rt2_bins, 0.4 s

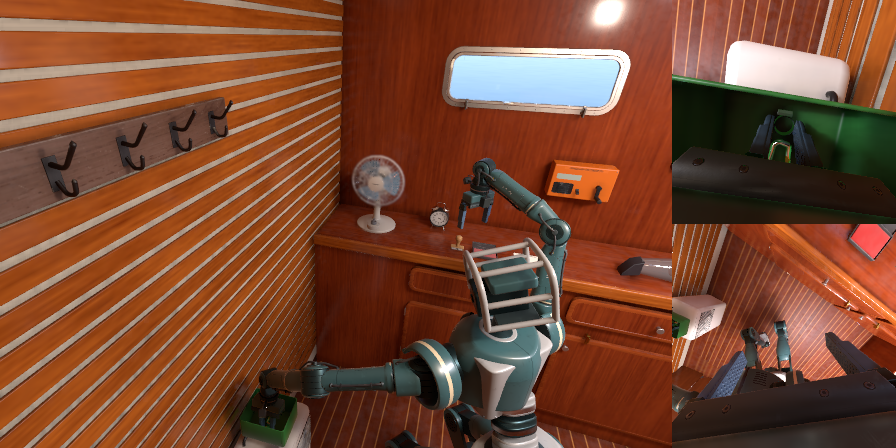R 387 -229 1193, 0 0 -100, 0 -100 0, 110. L 396 604 520, -19 18 -97, 71 71 -1, 28. Camera -468 771 1801, 79 -40 -46, -44 -90 1

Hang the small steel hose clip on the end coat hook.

0 128 128 128 128 128 128 0 128 128 134 128 128 128 222
